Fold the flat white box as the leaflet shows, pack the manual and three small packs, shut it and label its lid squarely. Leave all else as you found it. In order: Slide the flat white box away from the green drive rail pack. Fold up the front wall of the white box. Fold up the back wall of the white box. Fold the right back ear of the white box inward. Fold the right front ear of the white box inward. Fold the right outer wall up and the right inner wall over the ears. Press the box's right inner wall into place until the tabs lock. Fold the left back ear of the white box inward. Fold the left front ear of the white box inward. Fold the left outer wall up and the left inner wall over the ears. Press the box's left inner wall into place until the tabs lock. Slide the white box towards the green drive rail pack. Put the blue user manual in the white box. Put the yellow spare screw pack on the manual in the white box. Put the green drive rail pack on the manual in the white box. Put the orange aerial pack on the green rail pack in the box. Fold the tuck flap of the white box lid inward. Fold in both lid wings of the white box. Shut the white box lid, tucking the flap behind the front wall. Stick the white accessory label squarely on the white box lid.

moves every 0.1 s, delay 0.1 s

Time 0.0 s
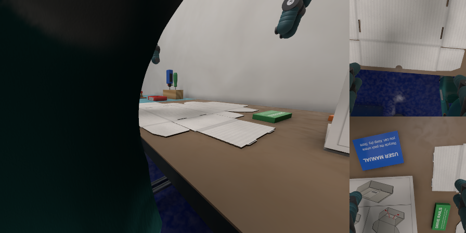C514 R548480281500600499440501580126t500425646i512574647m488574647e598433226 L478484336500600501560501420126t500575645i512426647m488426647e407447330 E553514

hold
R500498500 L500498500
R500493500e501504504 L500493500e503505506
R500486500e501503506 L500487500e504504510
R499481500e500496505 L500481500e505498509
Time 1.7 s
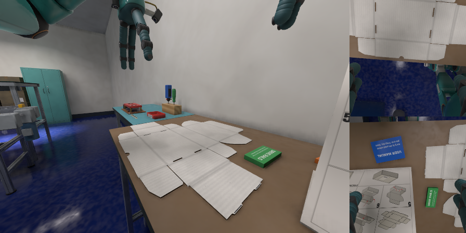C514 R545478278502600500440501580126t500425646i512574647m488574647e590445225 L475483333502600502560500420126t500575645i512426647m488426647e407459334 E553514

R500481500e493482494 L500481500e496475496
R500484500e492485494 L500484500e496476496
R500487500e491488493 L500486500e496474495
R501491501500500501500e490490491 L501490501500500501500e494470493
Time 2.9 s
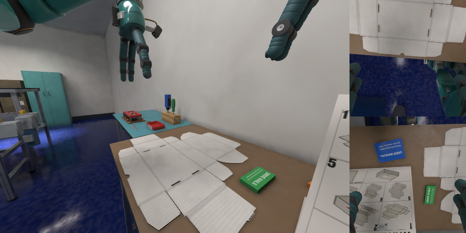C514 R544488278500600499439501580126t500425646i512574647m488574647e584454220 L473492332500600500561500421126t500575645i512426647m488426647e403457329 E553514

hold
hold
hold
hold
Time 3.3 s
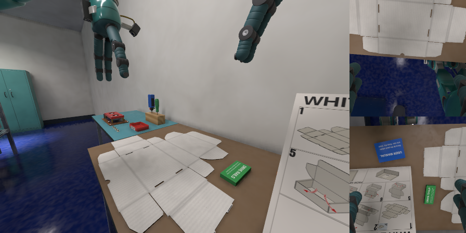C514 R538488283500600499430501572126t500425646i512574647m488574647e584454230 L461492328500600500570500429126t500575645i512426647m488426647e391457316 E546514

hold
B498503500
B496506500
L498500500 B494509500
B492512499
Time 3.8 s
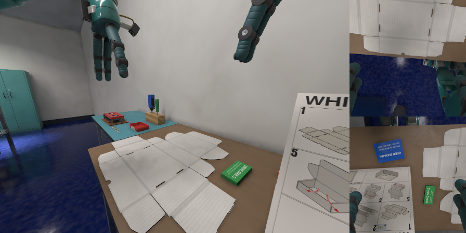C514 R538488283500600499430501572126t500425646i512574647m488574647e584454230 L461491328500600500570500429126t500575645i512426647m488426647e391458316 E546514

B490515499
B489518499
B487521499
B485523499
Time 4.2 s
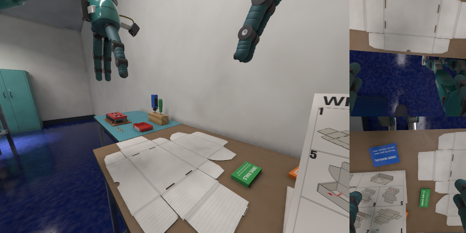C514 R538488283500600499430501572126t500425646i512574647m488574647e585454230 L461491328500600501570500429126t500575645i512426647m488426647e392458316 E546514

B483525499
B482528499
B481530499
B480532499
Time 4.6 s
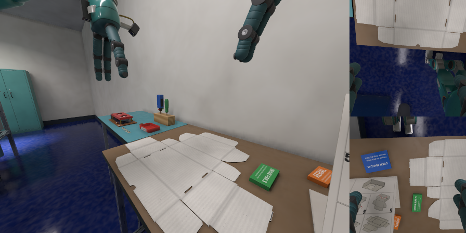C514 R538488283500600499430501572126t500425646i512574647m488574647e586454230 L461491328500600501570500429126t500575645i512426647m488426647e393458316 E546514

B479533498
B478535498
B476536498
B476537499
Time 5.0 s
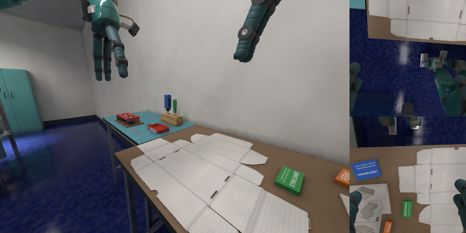C514 R538488283500600499430501572126t500425646i512574647m488574647e586454230 L461491328500600500570500429126t500575645i512426647m488426647e393458315 E546514

B476538499
B475539498
B475539498
B475539498
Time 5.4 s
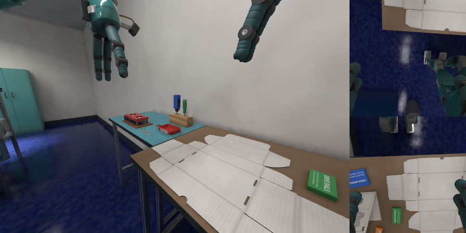C514 R538488283500600499430501572126t500425646i512574647m488574647e586454230 L461492328500600500570500429126t500575645i512426647m488426647e394458315 E546514

B475539499
B475538498
B476537498
B476536498
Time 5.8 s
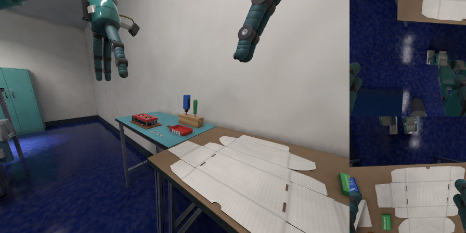C514 R538488283500600499430501572126t500425646i512574647m488574647e586454230 L461492328500600500570500429126t500575645i512426647m488426647e394458315 E546514

B477536499
B478534499
B479532499
B481531499
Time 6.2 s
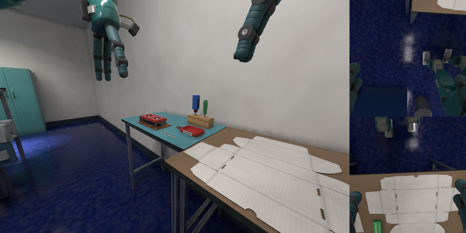C514 R538487283500600499430501572126t500425646i512574647m488574647e586454230 L461492328500600500570500429126t500575645i512426647m488426647e393458315 E546514

B482529499
B483526498
B484524498
B486522499
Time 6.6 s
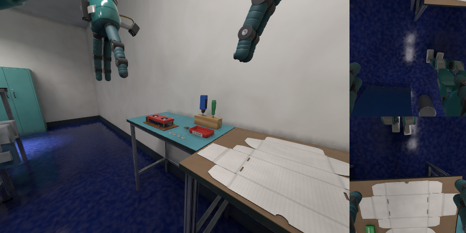C514 R538488283500600499430501572126t500425646i512574647m488574647e586454230 L461492328500600500570500429126t500575645i512426647m488426647e393458315 E546514

B488519500
B490516500
B491513499
B493510499
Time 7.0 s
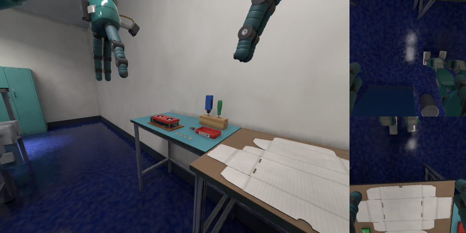C514 R538488283500600499430501572126t500425646i512574647m488574647e585454230 L461492328500600500570500429126t500575645i512426647m488426647e392458316 E546514

B495507500
B497505500
hold
hold
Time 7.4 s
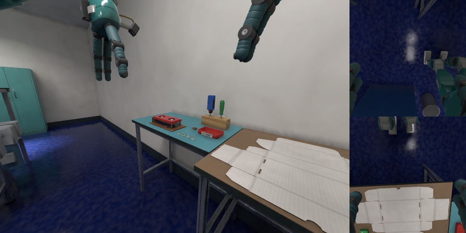C514 R538487283500600499430501572126t500425646i512574647m488574647e584454230 L461491328500600500570500429126t500575645i512426647m488426647e391458316 E546514

hold
hold
hold
hold
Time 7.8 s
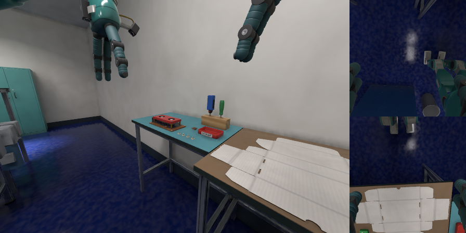C514 R538487283500600499430501572126t500425646i512574647m488574647e584454230 L461491328500600501570500429126t500575645i512426647m488426647e391458316 E546514

E489505
E464515
E430529
E398542
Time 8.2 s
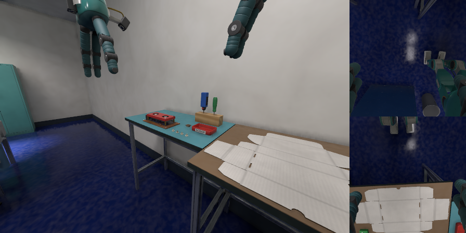C516 R533487286500600499425501566126t500425646i512574647m488574647e583453237 L453491324500600500576500435126t500575645i512426647m488426647e384457307 E541516

E376551
E369554
E377551
E399542
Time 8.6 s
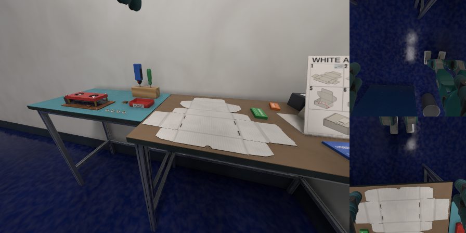C530 R496481295501600500401501513126t500425646i512574647m488574647e564448282 L407485282500600500599500488126t500575645i512426647m488426647e360452230 E507530

E434527
hold
hold
hold
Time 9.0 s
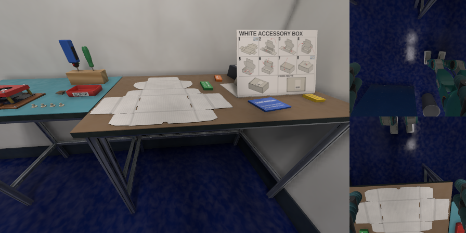C535 R481480292501600500400501490126t500425646i512574647m488574647e551446296 L397483261500600500599500510126t500575645i512426647m488426647e364450199 E494535

hold
hold
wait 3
L498501503501498499500
L496502506502495498500
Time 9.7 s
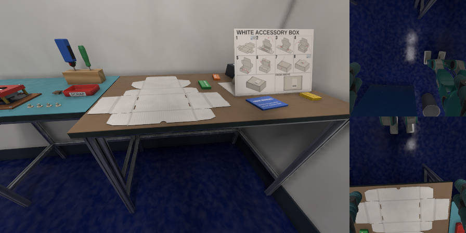C535 R481479292501600500401501490126t500425646i512574647m488574647e550446296 L397483260500600501599500511126t500575645i512426647m488426647e364450198 E494535

L494503510504492496500
L492503514505489495500e497512500
L489505518506486494500e497515502
L487507522507484492500e497517501
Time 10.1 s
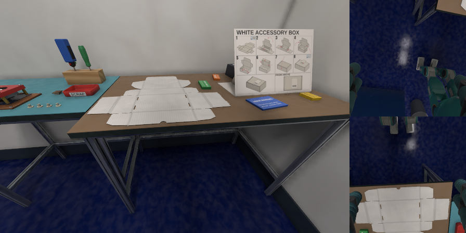C535 R481479292501600500401501490126t500425646i512574647m488574647e550446296 L394485267507599508596491527126t500575645i512426647m488426647e363454198 E494535

L484509525507482491500e496522502
L482511529508480490500e496525504
Re500499500 L482514533508478489500e497527506
L482518536507477487500e498530508
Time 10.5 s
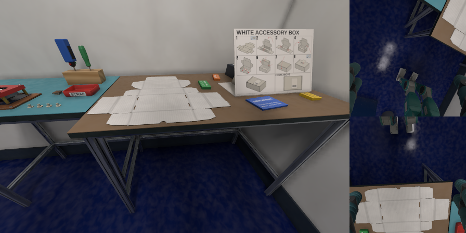C535 R481479292501600500401501490126t500425646i512574647m488574647e550446296 L387489278516596521584475549126t500575645i512426647m488426647e362462199 E494535

L482522539506476487500e499531512
L483526543505476487500e501532517
L487528547505476486500e504533522
L492533550503476486500e506532527
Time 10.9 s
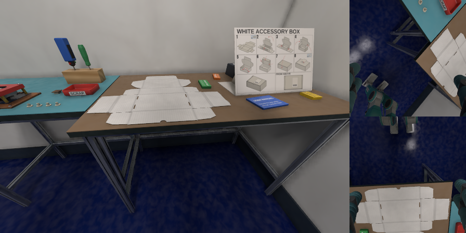C535 R481479292501600500401501490126t500425646i512574647m488574647e550446297 L380499296525590536554456572126t500575645i512426647m488426647e361474205 E494535

L497538553501478487500e509532532
L504539556501479488500e511528535
L512537558501480489500e514523538
L520538558500482491500e517520542
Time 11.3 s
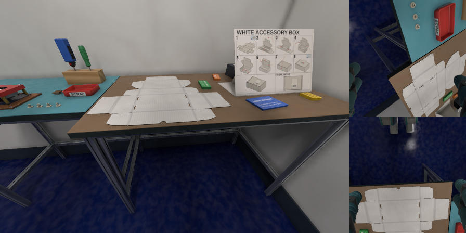C535 R481479292501600500401501490126t500425646i512574647m488574647e551446296 L380516320529584547518447583126t500575645i512426647m488426647e365488219 E494535

L527535558500484494500e521515545
L533532558500486496500e524511546
L538526557501488497500e527505547
L542522554501490499500e529501546
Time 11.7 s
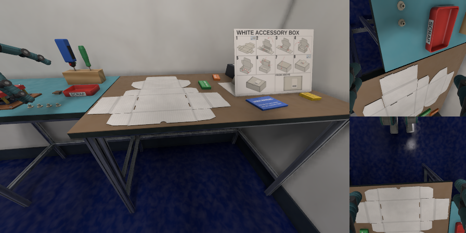C535 R481480292501600500401501490126t500425646i512574647m488574647e550445296 L393531346526581552494448585126t500575645i512426647m488426647e374495239 E494535

L544513551503492502500e530496544
L544509548504493504500e531493541
L542501545505494505500e532489538
L539496540506496506500e532486534
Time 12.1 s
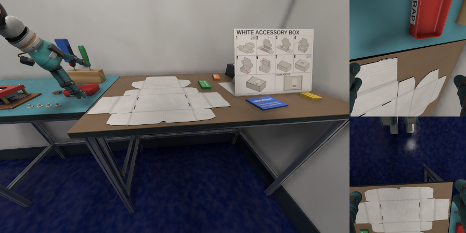C535 R481479292501600500401501490126t500425646i512574647m488574647e550446296 L412536369517580558486444582126t500575645i512426647m488426647e388493259 E494535

L533492535507497507500e529484528
L525489530507497507500e526483523
L516489525506496507500e522484519
L509487522506496507500e518485515
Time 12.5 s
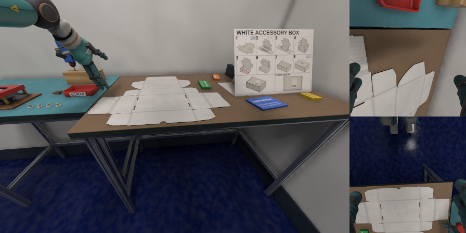C535 R481480292501600500401501490126t500425646i512574647m488574647e550446296 L425531385504574567488434574126t500575645i512426647m488426647e403485274 E494535

L504488518505497506500e514487512
L500487515505498506500e511487509
L499489512504498505500e509489506
L499490509504498504500e508492505
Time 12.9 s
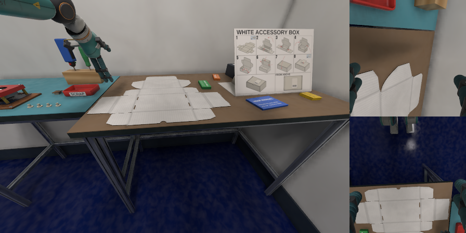C535 R481479292501600500401501490126t500425646i512574647m488574647e550446296 L426526392496570572492428569126t500575645i512426647m488426647e408480277 E494535

L499493506e505495503
L499495504501499501500e503496502
hold
hold
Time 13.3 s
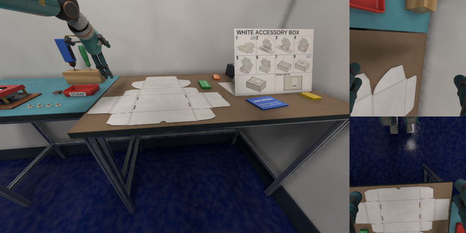C535 R481479292501600500401501490126t500425646i512574647m488574647e550446296 L425524394492567574492426567126t500575645i512426647m488426647e410477279 E494535

L500499500
hold
hold
R500500501
R499501503501500501500
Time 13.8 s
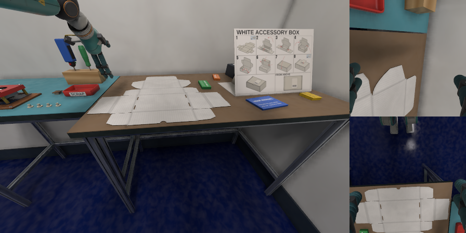C535 R481479292501600500401501490126t500425646i512574647m488574647e550446296 L425523394492567574492426567126t500575645i512426647m488426647e410477279 E494535

R498502506501501502500
R497503509502502504500
R497504513503502505500
R496504517504503506500e506510502
